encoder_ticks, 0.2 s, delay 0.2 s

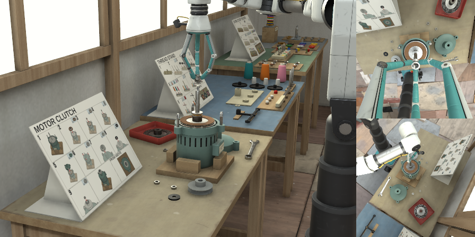R joints 88 52 -79 104 -89 99 3, 480 -197 334, 0 1 -100, -66 -75 0, 18, tips 0 -16 199, 13 8 199, -14 8 199. Torso joints 406. Base. Camera 59 1417 696, 28 -91 -29, -96 -29 1
3052,2645,1152,3227,1032,3177,2078,18,0,-16,199,13,8,199,-14,8,199,406,0,0,2048

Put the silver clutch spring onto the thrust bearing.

3039,2646,1147,3231,1022,3165,2080,4,0,-6,195,0,0,194,1,0,193,406,0,0,2048
